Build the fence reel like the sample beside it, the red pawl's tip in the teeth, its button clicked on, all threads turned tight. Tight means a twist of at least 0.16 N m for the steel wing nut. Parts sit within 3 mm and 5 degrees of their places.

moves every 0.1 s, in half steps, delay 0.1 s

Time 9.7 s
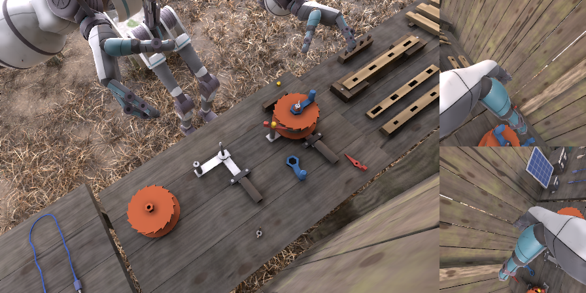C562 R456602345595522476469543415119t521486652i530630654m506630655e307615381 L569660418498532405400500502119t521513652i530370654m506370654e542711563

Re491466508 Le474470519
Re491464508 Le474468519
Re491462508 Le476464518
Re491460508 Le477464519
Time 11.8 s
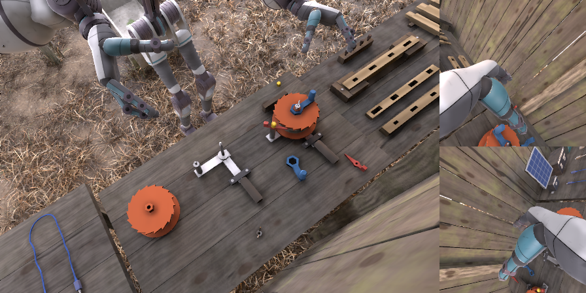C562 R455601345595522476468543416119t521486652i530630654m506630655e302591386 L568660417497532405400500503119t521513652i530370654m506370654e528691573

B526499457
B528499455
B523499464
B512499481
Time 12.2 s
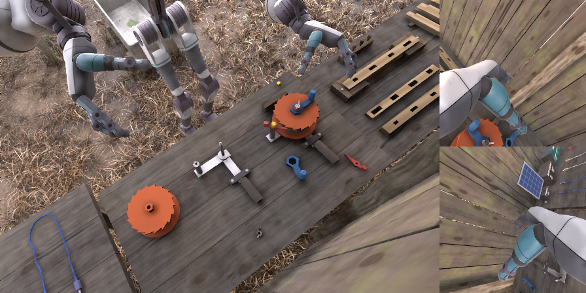C562 R441602331591522464458543420119t521486652i530630654m506630655e294591392 L562660389486532406401500515119t521513652i530370654m506370654e540691552

hold
hold
hold
hold
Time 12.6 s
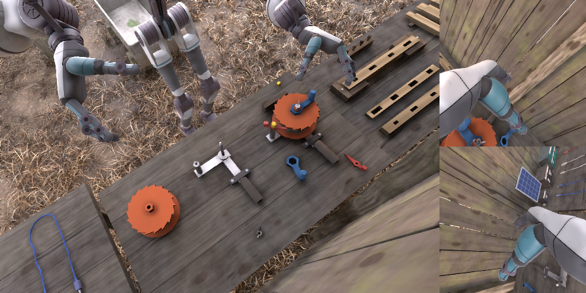C562 R437601331590522463457543421119t521486652i530630654m506630655e291592394 L560659387484532407401500517119t521513652i530370654m506370654e543691545

hold
hold
hold
hold
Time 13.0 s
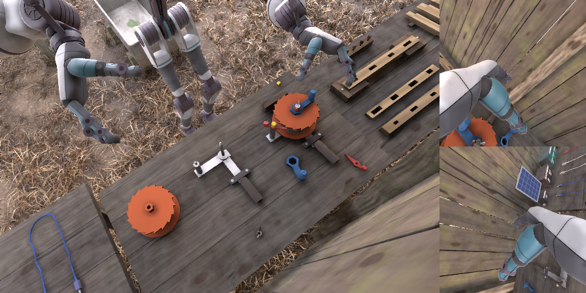C562 R438602330590522463457543421119t521486652i530630654m506630655e292591394 L560660386484532407401500517119t521513652i530370654m506370654e543691546

hold
hold
R501502499
R503506500503500497500
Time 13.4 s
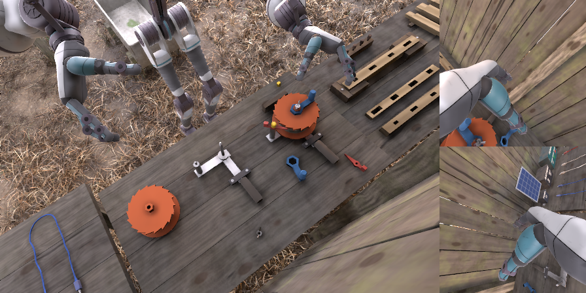C562 R438601331590522463457543421119t521486652i530630654m506630655e291591394 L560660386484532407401500517119t521513652i530370654m506370654e543691546

R504510504510500493500
R507514507514498489500
R510518510520498486500
R514524512524500482500
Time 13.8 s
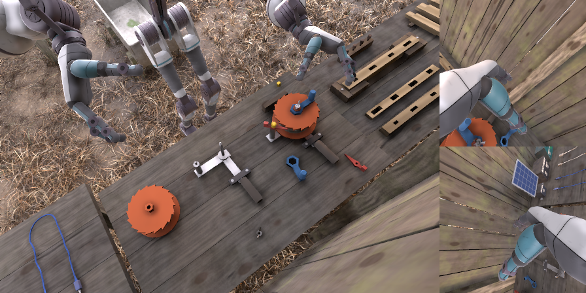C562 R439604332592519465460552424119t521486652i530630654m506630655e291592394 L560659386484532407401500517119t521513652i530370654m506370654e543691545

R517526514532500478500
R517530517537500475500
R517532520542502471500
R519534523547504468500
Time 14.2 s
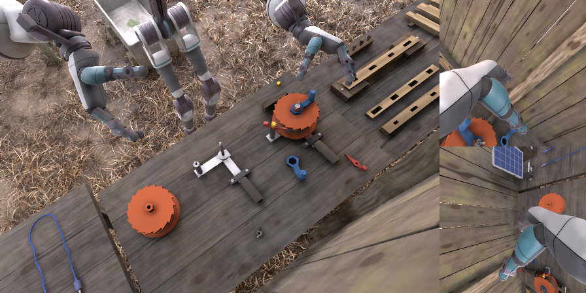C562 R443610335594511468471576441119t521486652i530630654m506630655e291592394 L560660386484532407401500517119t521513652i530370654m506370654e543691545

R521532524553506466500
R521532524557508464500e500500500
R519530526563512462500e499500501
R518528527569514459500e499500501
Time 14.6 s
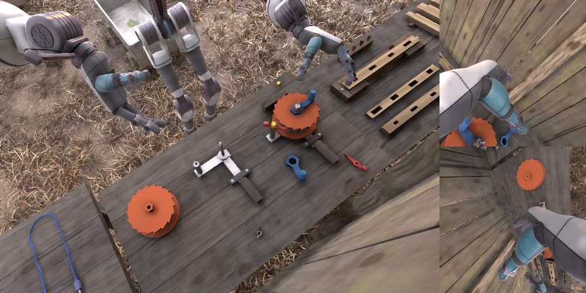C562 R447616341594500465493598479119t521486652i530630654m506630655e291593394 L560659386484532407401500517119t521513652i530370654m506370654e543691546

R518526524573516457500e499504501
R517520520577520456500e499504501
R515518516583524456500e499504501
R512514513586526456500e497514500
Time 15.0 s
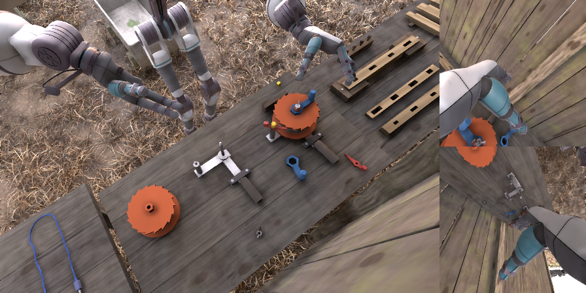C562 R451621345586495449526590534119t521486652i530630654m506630655e291593394 L560659386484532407401500517119t521513652i530370654m506370654e542690546

R510514507588528456500e497518500
R508508500593530455500e497514503
R506504492593534455500e497510503
R500508483593536455500e497512503
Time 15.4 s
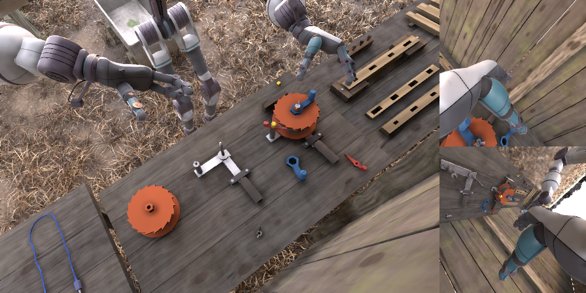C562 R452624345572511432561536570119t521486652i530630654m506630655e290596395 L560659386484532407401500517119t521513652i530370654m506370654e542691546

R496508476594538454500e496514504
R491508470594540454500e497510503
R485514464593540455500e497510503
R481520454601548449500e496516507
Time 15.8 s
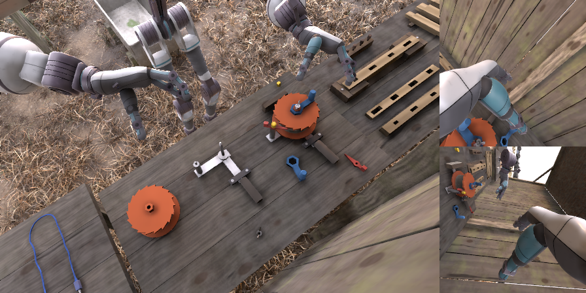C562 R451626339561537430579473555119t521486652i530630654m506630655e290598395 L560659386484532407401500517119t521513652i530370654m506370654e543691546

R469534433621560441500e496524507
R455542416636572436500e494528511
R445548414628572437500e499472501 Le501498499
R442554425607566444500e501464499
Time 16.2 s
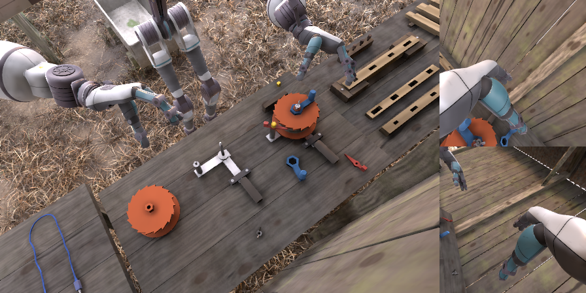C562 R446632330556560444573431499119t521486652i530630654m506630655e290600396 L560659386484532407401500517119t521513652i530370654m506370654e543692545

R429568418611574440500e501464496
R410596406627586433500e499474499
R393608398630596427500
R383614402626600429500
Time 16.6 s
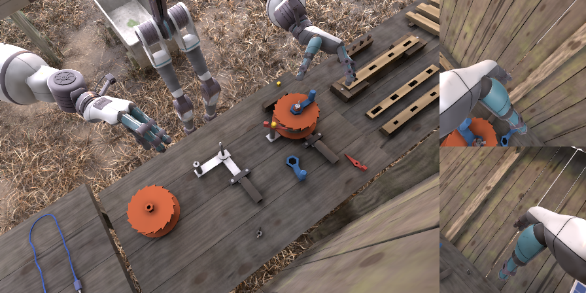C562 R442637324558569456554427458119t521486652i530630654m506630654e290598396 L560659386484532407401500517119t521513652i530370654m506370654e542691546

R383618419611596437500
R403594449577576456500
R437564478546550475500
R452550488534540484500
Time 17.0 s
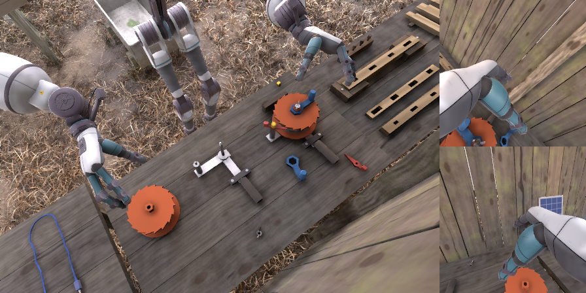C562 R422658311564570470491468406119t521486652i530630654m506630654e289596396 L560659386484532407401500517119t521514652i530370654m506370654e542691546

R456544492530536488500
R462540495526530489500
R466534497520526492500
R473528498516520493500
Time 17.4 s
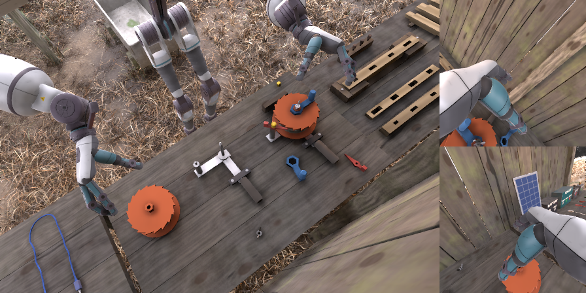C562 R413668309564570469465491407119t521486652i530630654m506630654e289596396 L560659386484532407401500517119t521513652i530370654m506370654e542691546

R480520500511516495500
R486514500507510499500
R493508501503504500500
hold
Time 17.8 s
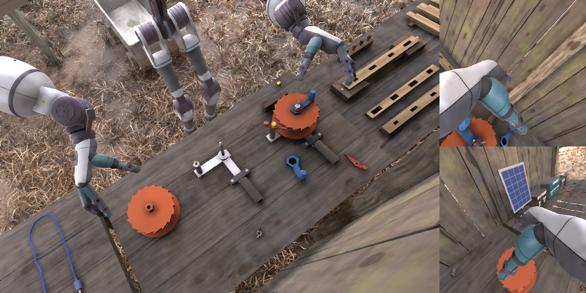C562 R409672309563571468455500411119t521486652i530630654m506630654e289597396 L560659386484532407401500517119t521513652i530370654m506370654e542691546

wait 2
Ri499500500m500494500
Ri496500500m500465495
Ri494500499m501435471
Ri493500499m502436449
